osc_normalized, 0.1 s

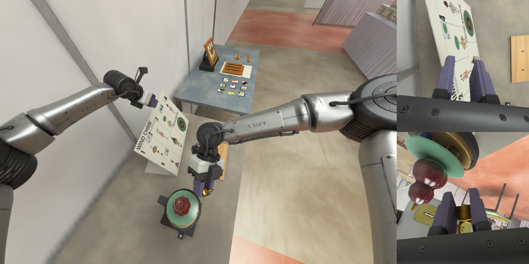R 339 -29 320, -66 22 -72, 23 -85 -48, 21. L 725 161 353, 46 -30 -84, -54 -84 0, 25. Base. Camera 234 -7 749, 60 -6 -79, -9 -100 0

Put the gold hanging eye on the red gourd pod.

[-0.012, 0.023, 0.023, -0.043, 0.026, -0.102, 0.74, 0.000, 0.000, 0.000, 0.000, 0.000, 0.000, 0.48, 0.000, 0.000, 0.000]
